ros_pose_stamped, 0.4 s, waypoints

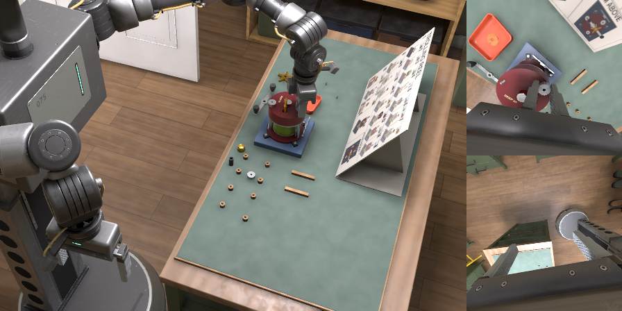R 441 -371 458, 0 0 -100, -99 -10 0, 110. L 595 440 159, 0 0 -100, 48 -88 0, 22. Base. Camera 868 -813 1418, -23 61 -76, 93 37 2
right_pose: {position: {x: 0.4406, y: -0.3711, z: 0.4581}, orientation: {x: 0.743, y: -0.669, z: 0.001, w: 0.001}}
right_gripper: {position: 0.1100}
left_pose: {position: {x: 0.5951, y: 0.4400, z: 0.1593}, orientation: {x: -0.969, y: -0.249, z: -0.001, w: 0.000}}
left_gripper: {position: 0.0221}
base: {forward: 0.0000, left: 0.0000, turn_left: 0.000}

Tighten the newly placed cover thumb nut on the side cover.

right_pose: {position: {x: 0.4405, y: -0.3712, z: 0.4581}, orientation: {x: 0.743, y: -0.669, z: 0.001, w: 0.001}}
left_pose: {position: {x: 0.5948, y: 0.4403, z: 0.1590}, orientation: {x: -0.972, y: 0.237, z: -0.001, w: -0.001}}
left_gripper: {position: 0.0127}
